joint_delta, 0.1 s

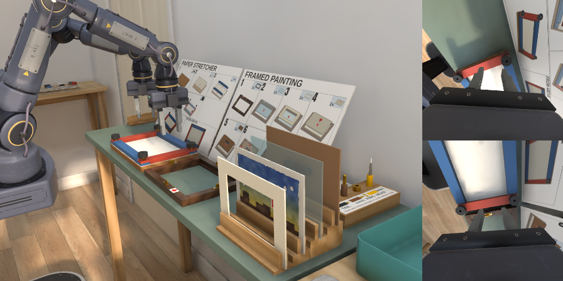R joints -24 31 -38 91 -2 60 88, 489 -276 110, 1 0 -100, 99 -11 1, 40. L joints -18 52 21 72 -34 74 -70, 514 -24 104, -1 0 -100, 89 -46 -1, 40. Torso joints 440. Base. Camera -2 -1338 440, 48 82 -31, 85 -52 -5

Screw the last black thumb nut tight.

R490446509569460478425500 L501549478434496498522500 B500500500
